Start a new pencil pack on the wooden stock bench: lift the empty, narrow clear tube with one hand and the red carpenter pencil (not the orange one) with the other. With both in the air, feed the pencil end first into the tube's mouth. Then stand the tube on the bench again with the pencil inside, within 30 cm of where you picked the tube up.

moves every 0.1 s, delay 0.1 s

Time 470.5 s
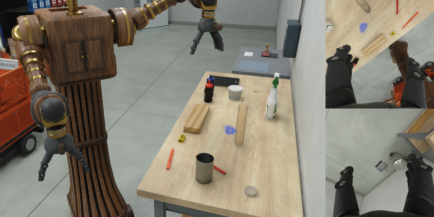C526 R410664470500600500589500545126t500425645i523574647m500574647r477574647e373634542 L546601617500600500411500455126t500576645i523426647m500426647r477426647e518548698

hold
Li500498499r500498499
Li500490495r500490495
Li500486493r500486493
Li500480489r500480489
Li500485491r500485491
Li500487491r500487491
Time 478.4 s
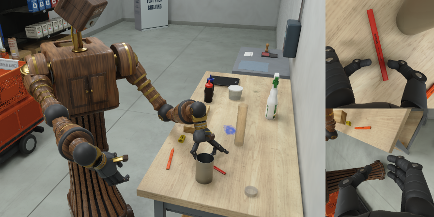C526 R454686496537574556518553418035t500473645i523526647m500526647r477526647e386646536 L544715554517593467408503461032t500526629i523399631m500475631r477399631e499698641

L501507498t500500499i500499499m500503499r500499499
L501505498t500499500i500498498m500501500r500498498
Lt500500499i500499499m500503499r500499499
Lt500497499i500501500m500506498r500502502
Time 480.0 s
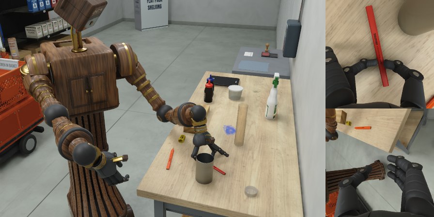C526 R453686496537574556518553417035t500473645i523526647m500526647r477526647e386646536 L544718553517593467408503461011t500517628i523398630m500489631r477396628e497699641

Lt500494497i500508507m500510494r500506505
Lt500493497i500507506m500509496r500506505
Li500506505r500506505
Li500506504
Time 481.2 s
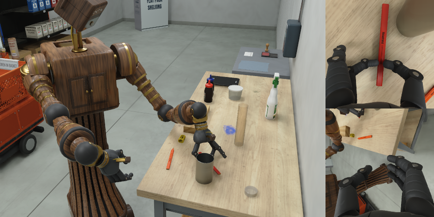C526 R459683497544569557500564423035t500473645i523526647m500526647r477526647e387646536 L545711553517593466408502460008t500516629i523418644m500490631r477406636e499697639

R510494502506510502500 L502465499496497503500i500500499r500507504
R510493502507511502500 L501457498494495504500i500501500r500507504
R510493502507511502500 L497452496492494506500
R510494502507510503500 L490452493490493509500
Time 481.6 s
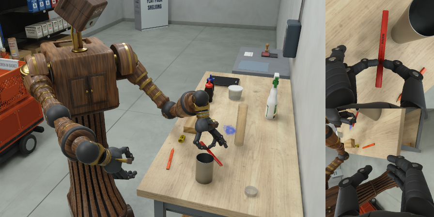C526 R464680498551565556486571431035t500473645i523526647m500526647r477526647e387649537 L545694551514590459411493454008t500516629i523418643m500490631r477414641e506691637

R511494501507510503500 L478459489489493511500m500506497r500504502
R511493501507510502500 L467469485489494512500
R510494501507510502500 L458480482490496512500
R510493501507510502500 L454489480492498512500
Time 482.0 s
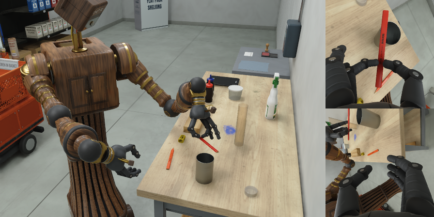C526 R469677498557561555473577442035t500473645i523526647m500526647r477526647e388649537 L531679545503584446419470449008t500516629i523418643m500490631r477418643e505689634

R511493501507510502500 L452496480493498511500
R512493501507510502500 L452499481493498511500
R511493501507510503500 L452501482493499512500
R510493501507509503500 L452503482494499512500
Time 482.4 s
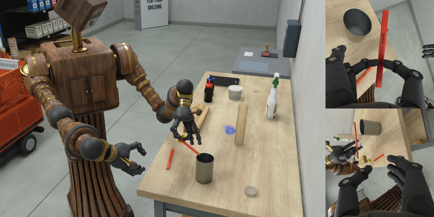C526 R474674499563558552462581456035t500473645i523526647m500526647r477526647e389650539 L510678536491577437427452451008t500516629i523418643m500490631r477418643e494696627

R509495501506508502500 L452503482494499511500
R507496500505507501500 L451503483493500511500
R504497500 L451502483493500512500
L453502484494499512500
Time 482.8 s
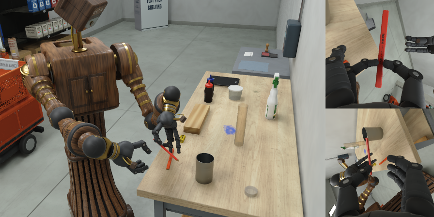C526 R477672499566556550456583465035t500473645i523526647m500526647r477526647e390651539 L488680527479568430437435456008t500516629i523418643m500490631r477418643e477703621

R500499501 L459501486494499511500
L467500490495499509500
L482500495
L494500499
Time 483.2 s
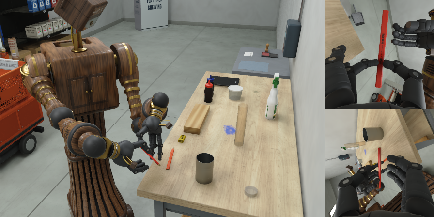C526 R477672499566556550456583465035t500473645i523526647m500526647r477526647e390651539 L474680522472560425447425460008t500516629i523418643m500490631r477418643e462706619

hold
hold
R506508504501504501500t500503500i500496500m500496500r500496500
R511515508502507502500t500504500i500495500m500495500r500495500 L500499500
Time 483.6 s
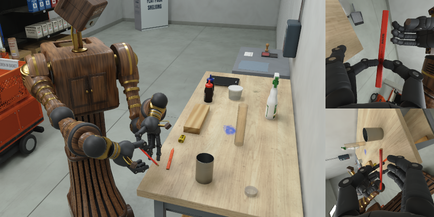C526 R478674499567556549455583467034t500473645i523525647m500525647r477525647e390654540 L474680522472560425447425460008t500516629i523418643m500490631r477418643e462706618

R513515510502505501500t500504500i500495500m500495500r500495500
R511509508t500504500i500495500m500495500r500495500
R508506505t500504500i500495500m500495500r500495500
R504504503t500504500i500495500m500495500r500495500
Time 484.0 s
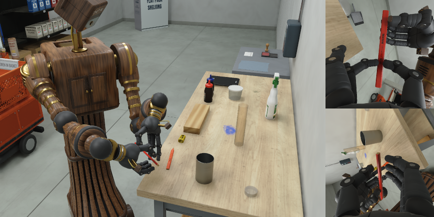C526 R483679503568556547453583470024t500477644i523519647m500519647r477519647e392658543 L474680522472560425447425460008t500516629i523418643m500490631r477418643e462706618

R502501502t500504500i500495500m500495500r500495500
Rt500504500i500495500m500495500r500495500
Rt500504500i500495500m500495500r500495500
Rt500504500i500495500m500495500r500495500
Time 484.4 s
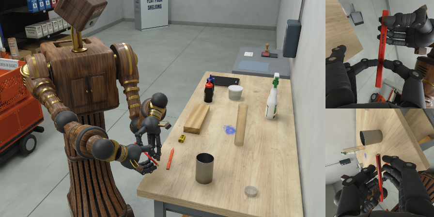C526 R484679503569556547453583470014t500482644i523513647m500513647r477513647e393658544 L474680522472560425447425460008t500516629i523418643m500490631r477418643e462706618

Rt500504500i500495500m500495500r500495500
Rt500504501i500495500m500495500r500495500
Rt500504501i500495500m500495500r500495500
Rt500499500i500497500m500497500r500497500
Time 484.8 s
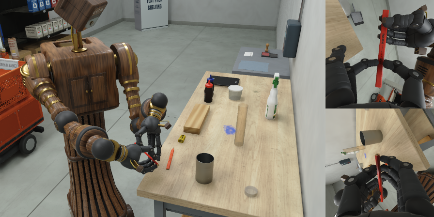C526 R484679503569556547453583470006t500485646i523509647m500509647r477509647e392658544 L474680522472560425447425460008t500516629i523418643m500490631r477418643e462706618

Rt500505498i500498499m500498499r500498499
Rt500510495i500497497m500496497r500496497
Rt500514494i500495497m500495497r500494497
hold
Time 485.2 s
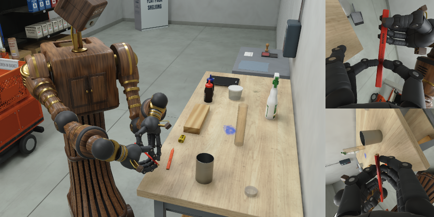C526 R484679503568556547453583470003t500486644i523507646m500508646r477508646e392658544 L474680522472560425447425460008t500516629i523418643m500490631r477418643e462706618

Ri500494498m500494498r500493498
hold
Rr500493497
Lt500497498m500506496
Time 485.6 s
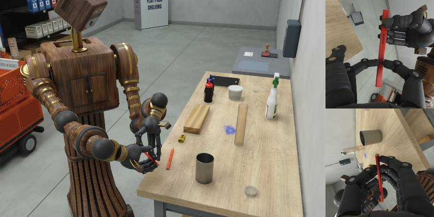C526 R484679503568556547453583470003t500487644i523507646m500508646r477508647e392658544 L474680522472560425447425460008t500516629i523418643m500490631r477418643e462706618

hold
Lm500505497
Lt500501504i500501501m500500502r500501501
Lt500521516i500504502m500477516r500504502
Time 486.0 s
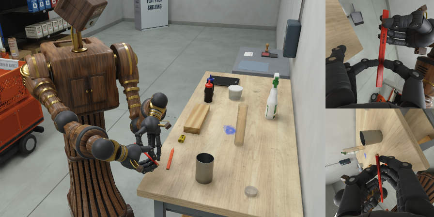C526 R484679503568556547453583470002t500487644i523507646m500508647r477508647e392658544 L474680522472560425447425460008t500517630i523418643m500491631r477418643e462706618

Lt500545518i500507503m500450519r500506503
Lt500551512i500507503m500445513r500507503
Lt500542502m500457501
Lm500478496
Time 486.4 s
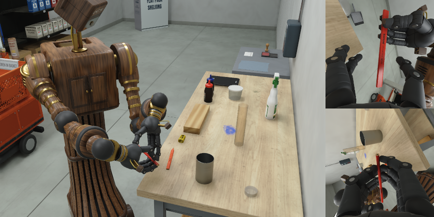C526 R484679503569556547453583470002t500488644i523508646m500508647r477508647e392658544 L474680522472560425447425460109t500564648i523425646m500436650r477425646e462706618

Lt500512497m500490497
hold
R499498500499500499500 L502498502500500501500t500498499i500505500m500502499r500505500
R499491500496499494500 L514487512502499505500t500489499i500513500m500511499r500513500
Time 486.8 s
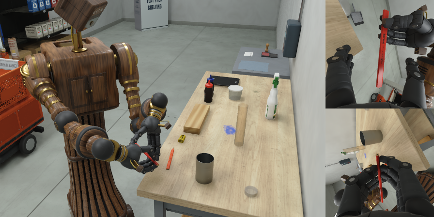C526 R483679503569556547453583470002t500488644i523508646m500508647r477508647e392659544 L474680522472560425447425460126t500574645i523427647m500428647r477427647e463706619

R499484501492497489500 L527476522504497509500r500512500
R499480502490496486500 L534473524506496513500t500490500i500511500m500511500r500512500
R498479503490496485500 L535476521507495515500t500493500i500504500m500505500r500505500
R497479503490497485500 L534479519507495516500t500494500i500504500m500505500r500505500
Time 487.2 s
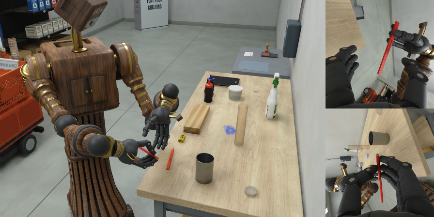C526 R483671504577547543472585456002t500488644i523508646m500508647r477508647e390666546 L488669532465560428464421451103t500562645i523441647m500441647r477442647e488699626

R496480503490497486500 L533482517507495516500t500503500i500501500m500501500r500501500
R495480504490496486500t500510496m500493497 L533482518507495516500t500500501i500504500m500504500r500504500
R496479505490496485500 L533483519506495516500t500498499i500502500m500501500r500501500
R496479505490497485500 L532484520505494516500t500497500i500501500m500502500r500502500
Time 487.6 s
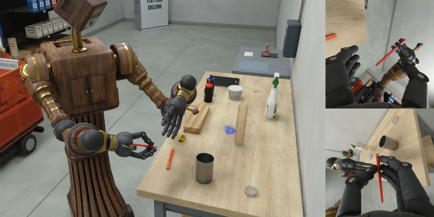C526 R481661505584536541493581442002t500487644i523508646m500508647r477508647e388672548 L502661540456558431488420441099t500561646i523444647m500444647r477445647e507689637

R495480505490497486500 L531485521506494516500t500492500i500503500m500504500r500504500
R495479506490497486500 L531485521506494515500t500499500i500501500m500501500r500501500
R495480506490497485500 L531485521506494515500t500494500i500503500m500503500r500502500
R495480505489498485500 L530486522505494516500t500501499i500499500m500498500r500497500
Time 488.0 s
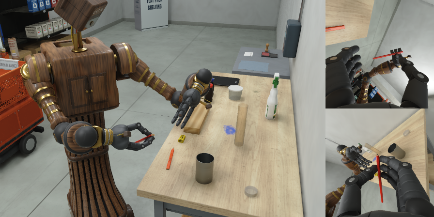C526 R479652507589523540513571430002t500487644i523508646m500508647r477508647e387676549 L516655550450552431513426434093t500556646i523445647m500446647r477446647e519679650

R495480506489498486500 L530486523505494516500
R494479507490497486500 L530486523505494516500r500498500
R494479507490497486500 L529486523505494516500
R494479506490498485500 L528486523505494515500
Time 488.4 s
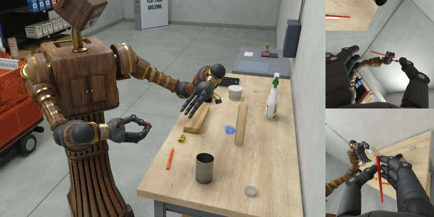C526 R477643510591510540529554421002t500487644i523508646m500508647r477508647e385679551 L529648560444544430537437431095t500557645i523444647m500444647r477444647e525670662

R495479506490498485500 L529486523505494515500
R495479507489497486500 L529487523505493516500
R495479507489497486500 L530488523505493516500
R494479508490498485500 L532489524504493516500
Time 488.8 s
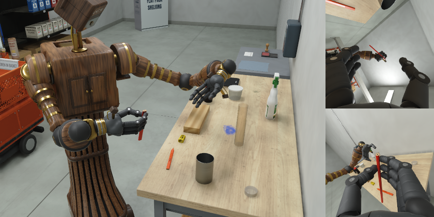C526 R475634513590497543542532415002t500487644i523508646m500508647r477508647e385680551 L542642570442536427557454432095t500557645i523444647m500444647r477444647e528662671

R494480508490498485500 L534491524503492516500
R494479508490498486500 L537495524501492515500
R494478508489498486500 L540499524498491515500
R494479507489498485500 L542505523496490514500
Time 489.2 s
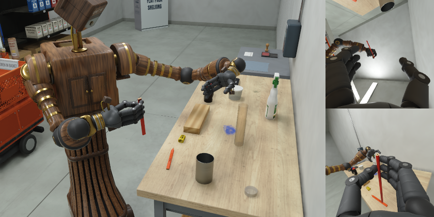C526 R472624516587484547549509413002t500487644i523508646m500508647r477508647e385680551 L558640581445523420575471440095t500557645i523444647m500444647r477444647e529656679

R495479507490498485500 L544511522495490513500
R494479508490498486500 L543516521494489511500
R494479508490498486500 L541520521494489510500
R494479508490498485500 L539523523496489509500
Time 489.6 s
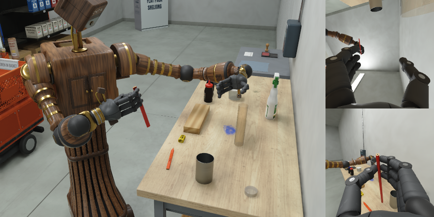C526 R469615520580473553551484415002t500487644i523508646m500508647r477508647e386678550 L578646591456506411587481456095t500557645i523444647m500444647r477444647e528656682

R494479508490499485500 L535527524497489508500
R494479508489499485500 L530531526499490507500
R493479509489498486500 L525533528500492506500
R493479509490498486500 L519536530501494506500
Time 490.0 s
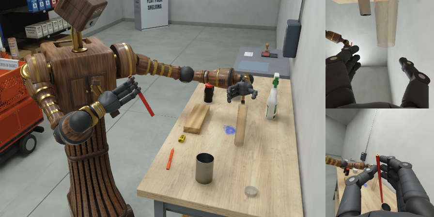C526 R466605523572465560546459421002t500487644i523508646m500508647r477508646e388674549 L592659603469500405595490469095t500557645i523444647m500444647r477444647e527659683

R494480508490498486500 L513537529502496507500
R495483507492499487500 L507534526503497506500
R495485506494499490500 L503527520502498504500
R497492503496499494500 L501515511501499503500
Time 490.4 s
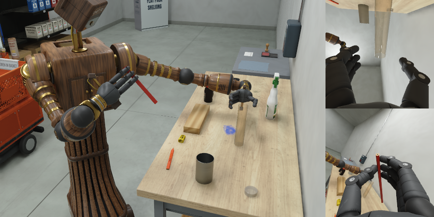C526 R464598527563460566538442428002t500487644i523508646m500508647r477508646e389670547 L596674614474500403597499474095t500557645i523444647m500444647r477444647e527661682

R499497501
L499499500
R499500500
hold
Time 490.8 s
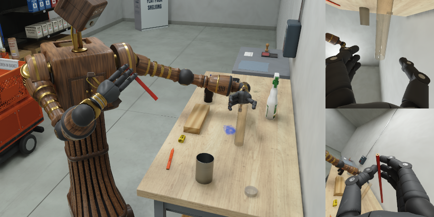C526 R464597527562459567537440429002t500487644i523508646m500508647r477508646e390670547 L596675615474500403597500474095t500557645i523444647m500444647r477444647e526662682

hold
hold
L495503481t500490500i500508500m500508500r500508500
L490507463t500487500i500511500m500512500r500512500
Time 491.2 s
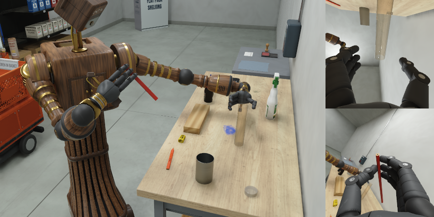C526 R464597527562459567537440429002t500487644i523508646m500508647r477508646e390670547 L595676612475500403597500475093t500556645i523446647m500446647r477446647e526663682

L489507460t500488500i500511500m500512500r500512500
L491503467i500511500m500512500r500512500
L493500476t500496500i500512500m500512500r500512500
L494500483t500496500i500512500m500512500r500512500
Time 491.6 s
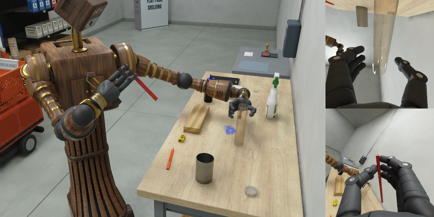C526 R464597527562459567537440429002t500487644i523508646m500508647r477508646e390670547 L591678597474500403597500474067t500545645i523460647m500461647r477461647e525667679

L496500489t500494500i500512500m500512500r500512500
L498500493t500491500i500512500m500512500r500512500
Lt500488500i500505500m500505500r500505500
Lt500488500i500506500m500505500r500505500
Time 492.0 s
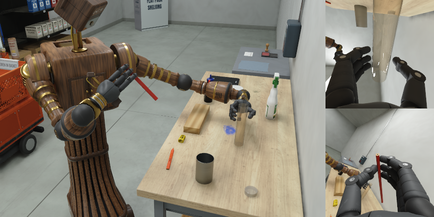C526 R464597527562459567537440429002t500487644i523508646m500508647r477508646e390670547 L590678593474500403597500474046t500537645i523473647m500474647r477474647e525668678

Rt500509497m500492497r500492497 Lt500488500
Lt500499499i500503499
Lt500497499i500504499m500505499r500505499
Lt500494498i500506498m500507498r500507498
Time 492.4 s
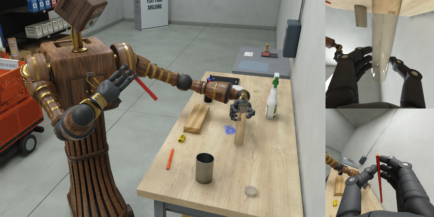C526 R464597527562459567537440429002t500487644i523508646m500507647r477507646e390670547 L590678593474500403597500474041t500533645i523475647m500475647r477475647e525668678

Li500504499m500505498r500505498
Lt500491498i500505499m500506499r500506499
Lm500505499r500505499
L499499500
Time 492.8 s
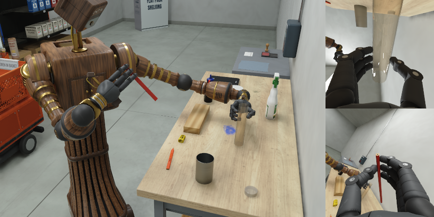C526 R464597527562459567537440429002t500487644i523508646m500507647r477507646e390670547 L590678593474500403597500474039t500533645i523476646m500476647r477476647e525668678

L499495499500501499500
L498487497
L493479491500502498500
L486473483500504495500
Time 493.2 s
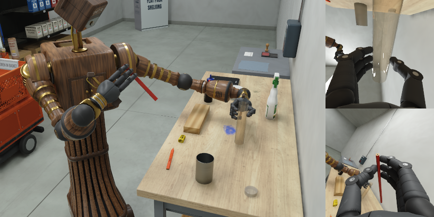C526 R464597527562459567537440429002t500487644i523508646m500507647r477507646e390670547 L589673591473500404596499473039t500533645i523476646m500476646r477476647e525667679

L480472475500506493500
L474476469500507492500
L470480466499508491500
L468483465499508490500
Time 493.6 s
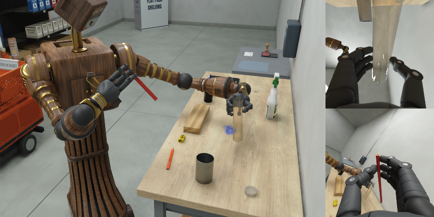C526 R464597527562459567537440429002t500487644i523508646m500507647r477507646e390670547 L578662578463504407592487463039t500533645i523476646m500476647r477476647e526667675

L467485465500508489500
L466486466500508489500
L465486467499507489500
L465487467499507490500
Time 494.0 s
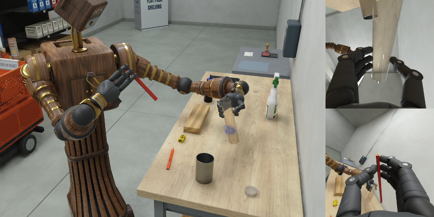C526 R464597527562459567537440429002t500487644i523508646m500507647r477507646e390670547 L563656563453511412583472452039t500533645i523476646m500476647r477476647e525670666

L465487467499507490500
L464487467499507489500
L463487468500506489500
L463487469500506490500
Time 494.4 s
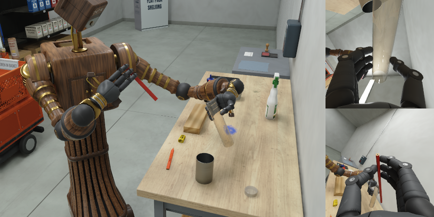C526 R464597527562459567537440429002t500487644i523508646m500507647r477507646e390670547 L547651548447518417572459445039t500533645i523476646m500476647r477476647e522673652

L463488469499506490500
L462489469499506490500
L462489469499506490500
L462488469499506490500
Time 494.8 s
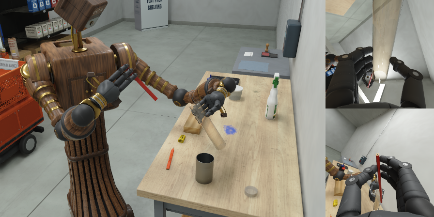C526 R464597527562459567537440429002t500487644i523508646m500507647r477507646e390670547 L531647534443526422560448439039t500533645i523476646m500476647r477476647e517675636

L461488470499506490500
L461488471500506490500
L464489473500505491500
L469490478499504493500
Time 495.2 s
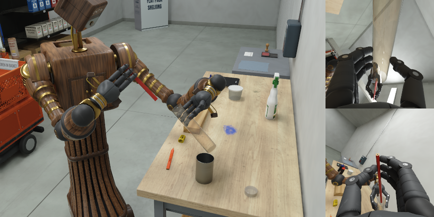C526 R464597527562459567537440429002t500487644i523508646m500507647r477507646e390670547 L514642520440534427546440434039t500533645i523476646m500476647r477476647e509673618

L479493486499503495500
L491496495
hold
hold
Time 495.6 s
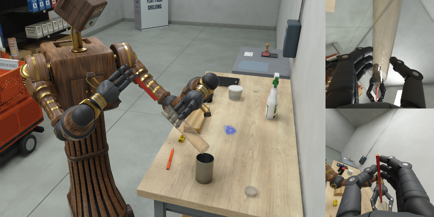C526 R464597527562459567537440429002t500487644i523508646m500507647r477507646e390670547 L509640516440536429541438434039t500533645i523476646m500476647r477476647e505672613

hold
R512512496499501499500
R523524493498501498500
R526527492
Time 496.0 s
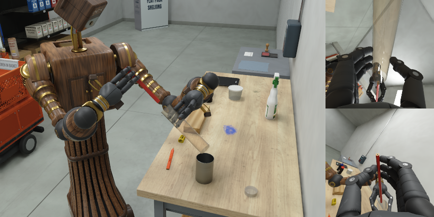C526 R469602525562459567536439430002t500487644i523508646m500507647r477507646e391669548 L508640517440536429541437434039t500533645i523476646m500476647r477476647e506673613

R524525492
R525527492
R527529491
R525528492
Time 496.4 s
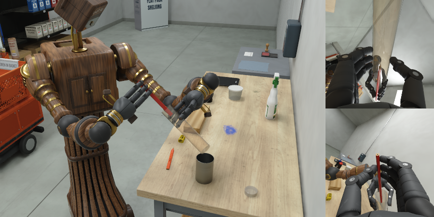C526 R480615521562459567536438430002t500487644i523508646m500507647r477507646e394663548 L509640517440536429541438434039t500533645i523476646m500476647r477476647e506673613

R521524493
R516518495
R510511497
R504505499
